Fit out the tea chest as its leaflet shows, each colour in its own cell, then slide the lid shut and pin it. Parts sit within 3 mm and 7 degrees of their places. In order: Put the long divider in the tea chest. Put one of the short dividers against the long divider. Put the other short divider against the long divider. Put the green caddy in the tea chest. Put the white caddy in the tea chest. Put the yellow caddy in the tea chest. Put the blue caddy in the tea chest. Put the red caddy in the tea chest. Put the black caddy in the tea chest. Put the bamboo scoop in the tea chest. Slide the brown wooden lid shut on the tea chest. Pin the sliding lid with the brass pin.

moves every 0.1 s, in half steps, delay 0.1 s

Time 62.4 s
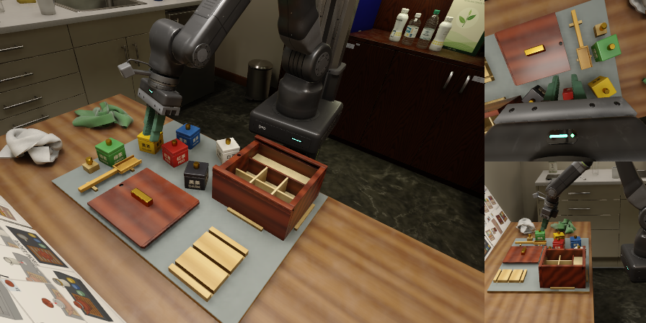C538 R448604402473594478433499574024e519479445

R401506534489510512500
R404508533489510512500
R411510532490508511500
R431510524491506509500
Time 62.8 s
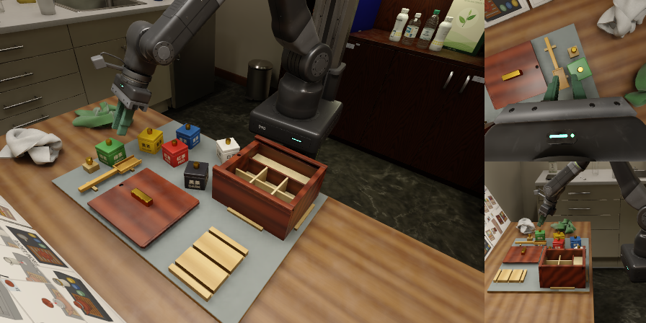C538 R426606409464589472438500578024e507484447

R455510517494504506500
R482506509
R496500503499502502500
hold
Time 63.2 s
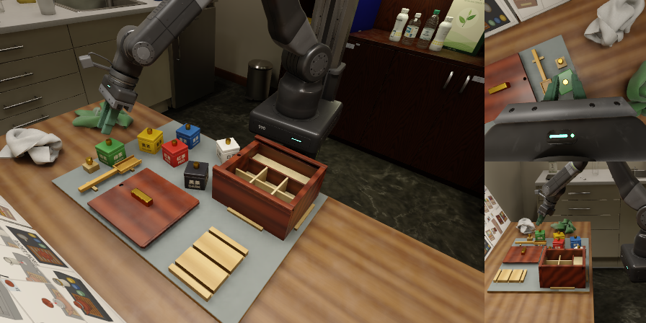C538 R417608412461587470440500580024e500488448

hold
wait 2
R504498500
R505498498
hold
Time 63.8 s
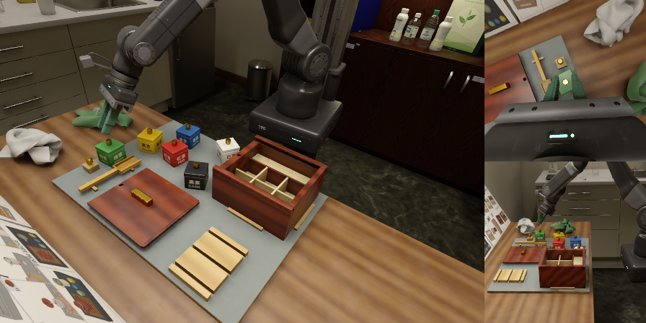C538 R417608412460587470440500580024e500488448

hold
hold
R504510500
R504522500499498502500
R504532500
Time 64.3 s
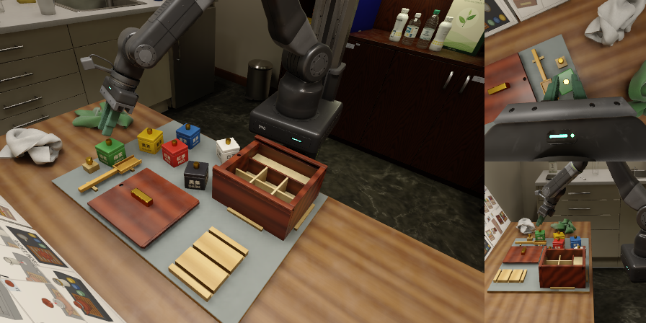C538 R418610412460587470440500580024e500488447

R502532501
R502530501
R502522501
R504510502
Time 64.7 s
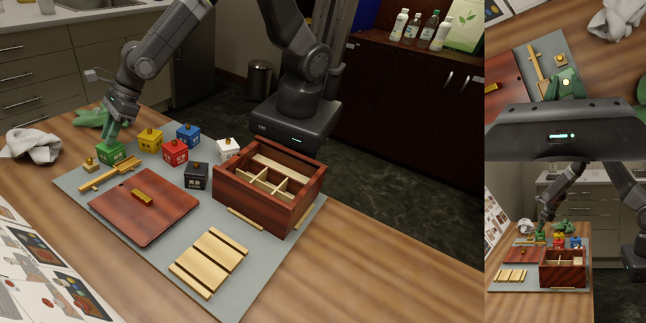C538 R418617411460586469439500580024e496492445

hold
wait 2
R503498499500500500476
hold
hold
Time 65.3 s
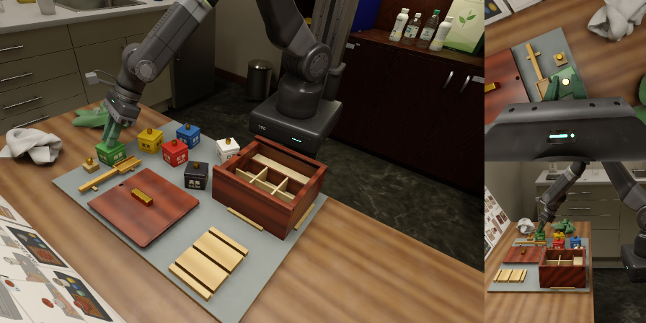C538 R418618412460586469439500580024e495493445

hold
hold
hold
R504476502
R507452499500498500500
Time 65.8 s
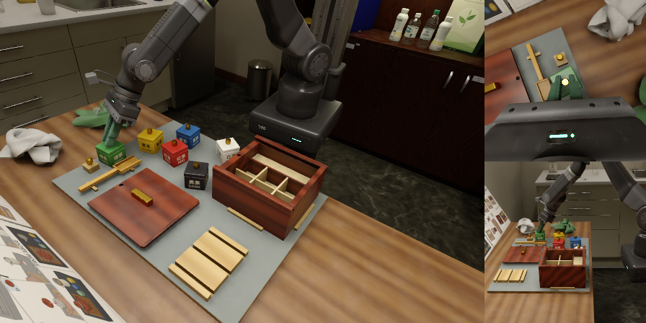C538 R418617411460587469439500580014e495493445

R523430492500492500500
R541420483500486500500
R566426474500476500500
R584440465500470500500
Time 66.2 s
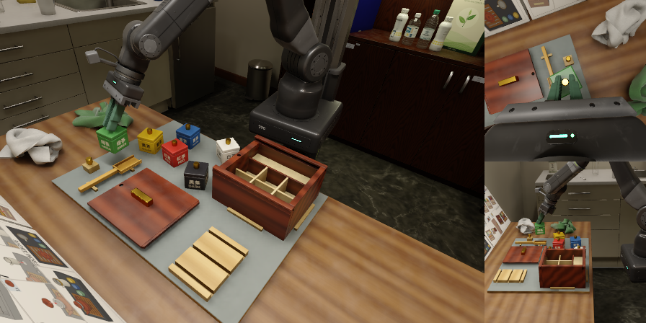C538 R424602409463586466433500574014e505485449

R591454460500466500500
R594464459500464500500
R598472459500464500500
R598476459500464500500
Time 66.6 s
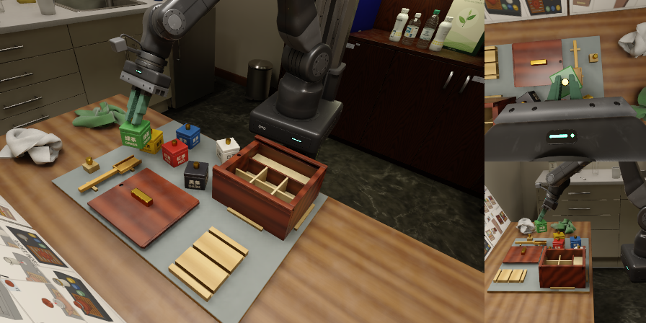C538 R444593400472586458417500555014e518477453

R598480459500462500500
R597484461501462498500
R597486461498464499500
R597488461498464499500
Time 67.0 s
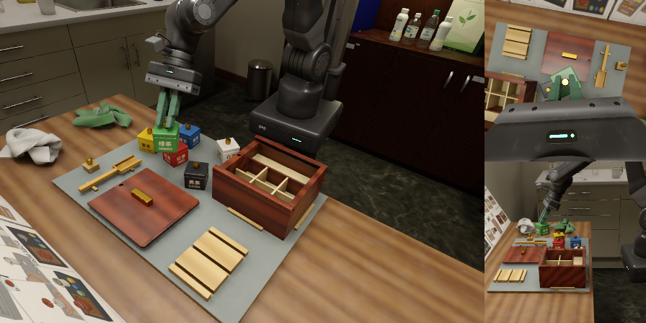C538 R465589392484587453405499530014e529473455

R597490461500464500500
R597494461501464498500
R597494461499464497500
R597494463498464499500
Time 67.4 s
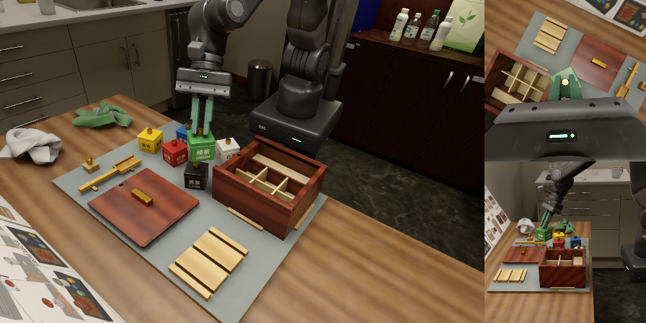C538 R486587383498587450400500503014e536471456

R598496464500464500500
R598498464500462500500
R597502463500462500500
R597502463501464498500
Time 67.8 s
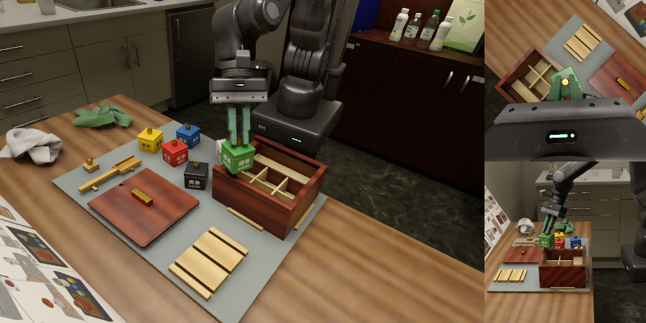C538 R508587375511587452403499476014e542470456

R596504465499466497500
R589506468498466499500
R570508474500472500500
R548510482500482500500
